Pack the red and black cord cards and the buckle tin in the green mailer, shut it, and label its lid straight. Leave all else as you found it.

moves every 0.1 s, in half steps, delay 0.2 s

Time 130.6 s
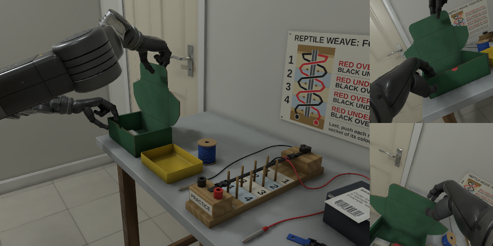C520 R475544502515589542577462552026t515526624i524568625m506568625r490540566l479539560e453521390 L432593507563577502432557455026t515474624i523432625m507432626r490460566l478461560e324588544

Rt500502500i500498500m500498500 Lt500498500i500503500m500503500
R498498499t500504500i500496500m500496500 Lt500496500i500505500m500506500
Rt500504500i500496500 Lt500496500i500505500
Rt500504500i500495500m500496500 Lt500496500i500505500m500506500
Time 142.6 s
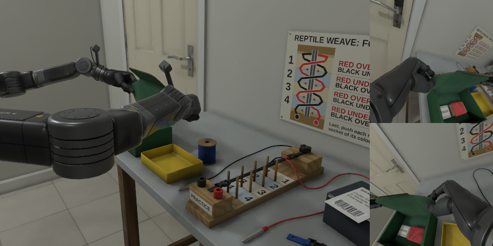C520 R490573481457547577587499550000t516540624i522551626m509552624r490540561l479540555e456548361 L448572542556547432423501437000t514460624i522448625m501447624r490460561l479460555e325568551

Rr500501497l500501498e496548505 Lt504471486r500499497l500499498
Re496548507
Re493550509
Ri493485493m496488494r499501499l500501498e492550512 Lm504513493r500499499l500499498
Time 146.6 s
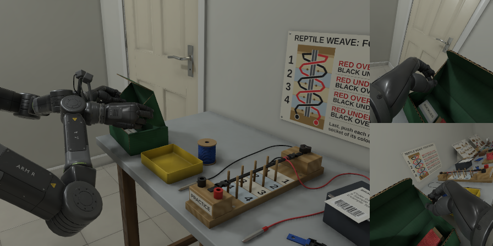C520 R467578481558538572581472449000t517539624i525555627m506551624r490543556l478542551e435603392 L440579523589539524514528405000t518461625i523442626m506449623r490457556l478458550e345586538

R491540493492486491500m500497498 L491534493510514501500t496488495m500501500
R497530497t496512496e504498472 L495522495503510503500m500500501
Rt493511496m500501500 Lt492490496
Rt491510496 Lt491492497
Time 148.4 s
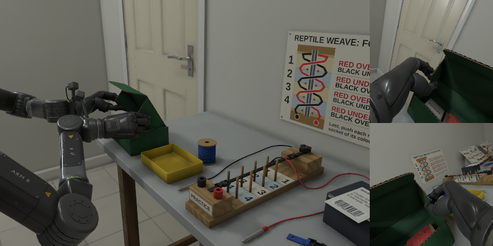C520 R465583480556534576582463456000t520539624i525557628m506550623r490543556l478542551e435604383 L439582523591538518504533406014t517466624i524436625m507439625r490459560l478460554e339586541

hold
Lt499501500i500503500r500500502
Lt499497500i500498500m500505500l500500501
hold
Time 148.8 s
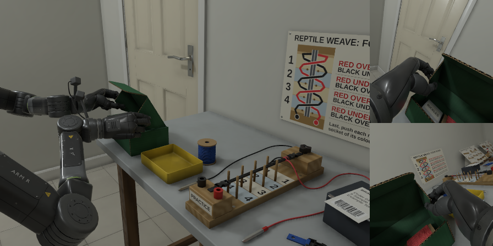C520 R465583480556533576582463456000t520539624i525558628m506550624r490543556l478542551e435604383 L440581523591539516504530405013t516467624i524438625m507439625r490460565l479461558e339585541

Lm500505500
Lt500497501m500506500
Lt500497500i500499500m500501499
Lt500496500m500500499
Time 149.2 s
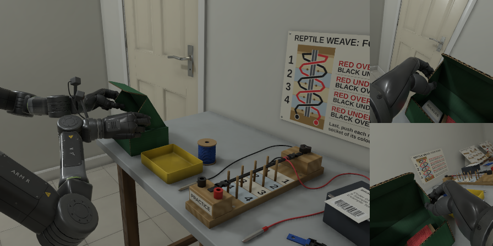C520 R465583480556533576582463456000t520539624i525558628m506550624r490543556l478542551e435604383 L440581523591539516504530405009t515464624i523436625m507444626r490460566l479461559e339585541

Lt500499499m499502499
Lt501494498i500502500m499506499r500500499
Lt501490497i499505499m499508498r500500497l501499498
Lt502487495i499507498m500509496
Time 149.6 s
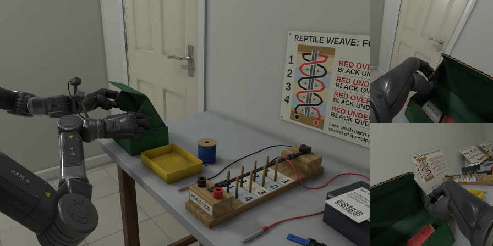C520 R465583480556533576582463456000t520539624i525558628m506550624r490543556l478542551e435604383 L440581523591539516504530405006t515461624i523435625m506445626r490460566l479461559e339585541

Lr500500497l501500497
Lt501489496i500504499m499510495r500500497l500500497
Lr500500497
L503498497498502499500r500500497l500500498
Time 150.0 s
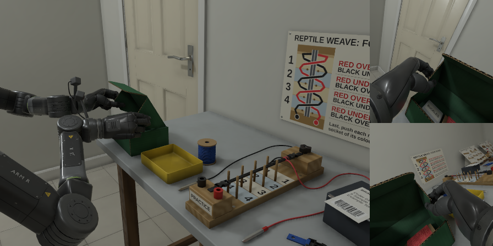C520 R465583480556534576582463456000t520539624i525558628m506550624r490543556l478542551e435604383 L440581524591539516504530405002t516459623i523439624m507445626r490460563l479461557e339585541

Lr500500497l500499498
hold
Lt500490496r500499498l500499498
hold
hold
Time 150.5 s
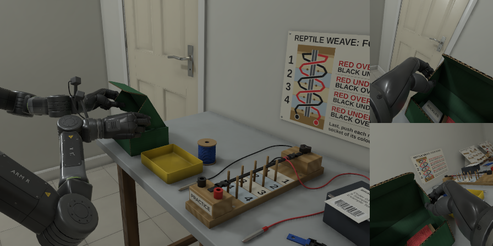C520 R465583480556534576582463456000t520539624i525558628m506550624r490543556l478542551e435604383 L440581524591539516504530405002t516459623i523438625m505445626r490460558l478460553e339585541

R498506506497502512500t490513495i496481493m499497498 L503496497498498501500t500487495i500504499m500511495r500499499l500499499
R497496510498508520500t489515493i495480492m499496497 L502492499495496503500t501485494i499505498m500512494
R496488515499510525500i495481493m499495497 L506488502491494504500t501484494l500499499e520492497
R494484521500508523500 L505484504487492502500r499499499e521490498
R489488526501506519500i497481492 L504482501487494501500m499513493
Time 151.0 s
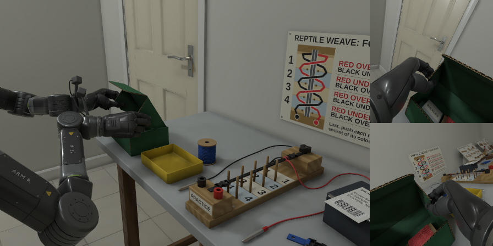C520 R465582480556537574582469452000t518539624i524557627m506550623r490543556l478542551e435604387 L440581524590540517505528404001t516458623i523439624m506445626r490459557l478459552e340585541

R485492529501502513500 L503486497491500502500
R487496523 L503490497494502500500t498485493i500504499m499512493r500499499
hold
hold
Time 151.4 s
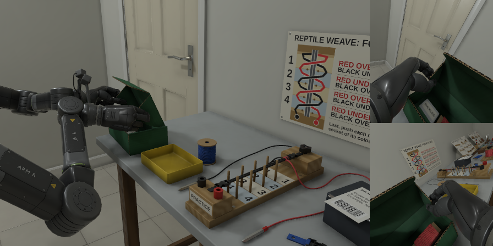C520 R465580483556542571582480447000t515538624i519555627m505551623r490543556l478542551e433604397 L441579525588543518509521403001t518458623i523439624m507444626r490458556l478458551e343584540

Lt496486494
hold
R491504508498494499500 L501498490502504499500t496488495i500503499m498513494
R489506509497494497500t495515495i503483494m500495498 L501500488505506497500
R487512509496492493500 L502504486507508496500t495490496i500502500
